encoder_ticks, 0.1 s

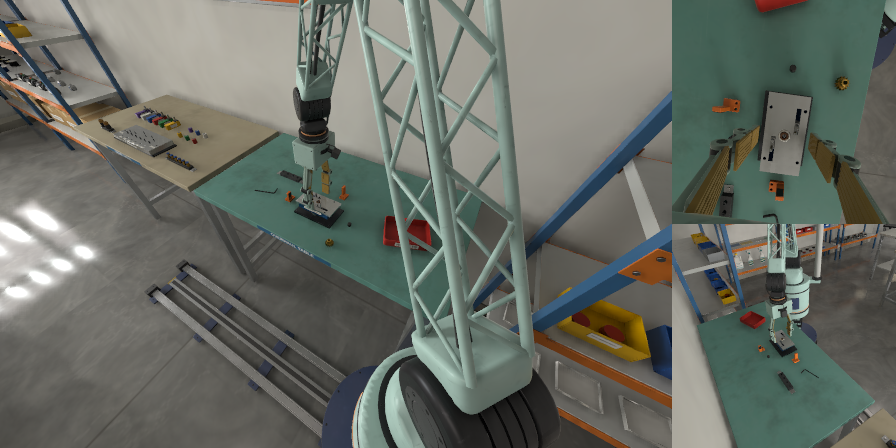R joints 0 34 114 0 31 -37, 721 4 86, 1 0 -100, -61 79 -1, 94. Torso joints 77. Base. Head -21 48. Camera 53 182 686, 63 -24 -74, -35 -94 0
2044,2434,3348,2047,2401,1624,94,77,0,0,2048,1814,2592

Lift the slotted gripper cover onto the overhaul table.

2044,2446,3345,2045,2400,1624,94,78,0,0,2048,1814,2592
